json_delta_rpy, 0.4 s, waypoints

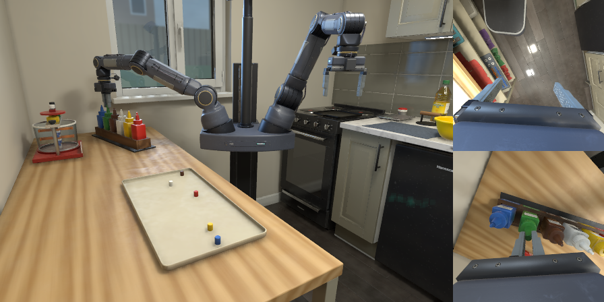R -108 -762 189, 0 0 -100, 36 93 0, 13. L 431 308 305, 0 0 -100, 0 100 0, 110. Base. Camera 1427 -101 395, -96 0 -29, 0 100 0

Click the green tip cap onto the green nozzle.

{"right": {"position": {"x": 0.4, "y": -0.3, "z": -0.9}, "rotation": {"roll": 0.1, "pitch": 0.0, "yaw": -0.1}, "grip": 0.25}, "left": {"position": {"x": -0.1, "y": -0.4, "z": 0.1}}, "base": {"forward": 0.1, "left": 0.0, "turn_left": 0.0}}
